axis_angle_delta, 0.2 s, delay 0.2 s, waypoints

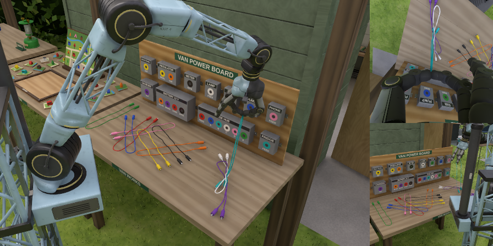R 750 28 345, 4 16 -99, -78 62 7, 0, tips 0 -11 158, 30 95 176, 0 7 162, -30 94 177. Base. Camera 178 -888 985, 29 79 -54, 94 -34 1

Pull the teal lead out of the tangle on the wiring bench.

position: -0.7 -0.2 6.7; rotation: -0.82 -0.58 -0.05 1.3; gripper: 0.0; thumb: 0.0 2.3 -1.7; index: 0.0 0.0 0.0; middle: 0.0 -3.6 -3.2; ring: 0.0 0.0 0.0
base: 0.0 0.0 0.0
